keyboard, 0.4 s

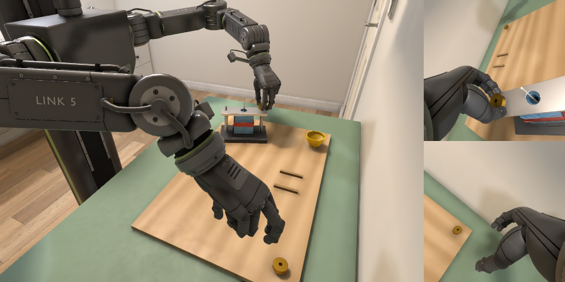R 33 304 234, 1 100 0, 89 -1 -46, 64, tips 13 1 105, 20 75 106, 5 78 105, -9 34 56, -18 33 50. L 140 356 705, -1 100 -1, -34 1 94, 22, tips 13 -22 104, 20 -55 105, 6 -57 105, -9 -36 47, -18 -35 43. Base. Camera 1261, -2 57 82, 100 4 0

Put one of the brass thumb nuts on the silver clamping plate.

R> d47 f79 w12 k3 e8 l4 x25 thumb 0 9 0 index 0 -7 0 middle 0 -6 0 L> d9 r22 w7 z15 thumb 0 9 0 index 0 -8 1 middle 0 -6 0 ring 0 1 3 little 0 1 2
